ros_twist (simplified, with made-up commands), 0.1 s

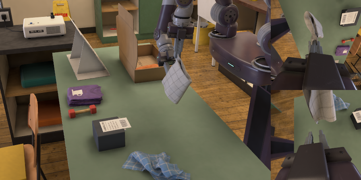R 366 -18 196, -1 77 -64, 100 1 -1, 24. L 385 50 333, 8 0 -100, 97 -25 8, 2. Base. Camera 847 1189 815, -22 -86 -47, -97 25 -1

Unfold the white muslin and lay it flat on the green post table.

right_twist: {linear: {x: 0.004, y: 0.031, z: -0.020}, angular: {x: 0.00, y: 0.00, z: 0.00}}
right_gripper: {position: 0.024}
left_twist: {linear: {x: 0.000, y: 0.000, z: 0.000}, angular: {x: 0.00, y: 0.00, z: 0.00}}
left_gripper: {position: 0.001}
cmd_vel: {linear: {x: 0.000, y: 0.000}, angular: {z: 0.00}}
